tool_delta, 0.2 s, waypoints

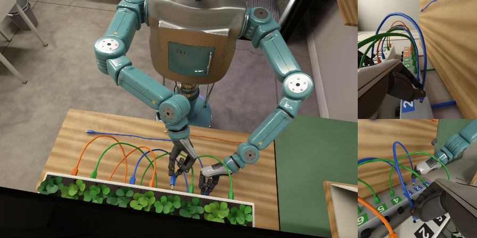R 10 686 142, -43 56 -71, 86 50 -12, 0, tips 15 38 124, 16 57 126, 6 45 65. L 128 844 105, -22 63 -74, 98 17 -14, 0, tips 15 -36 125, 16 -53 126, 6 -45 63. Base. Camera 975, 3 90 44, 100 -3 0

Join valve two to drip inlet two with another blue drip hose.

R498499504498502498500t501506499i501494498m500500500 L499499503499500499500t501484495i502516494m500500500 B500500500
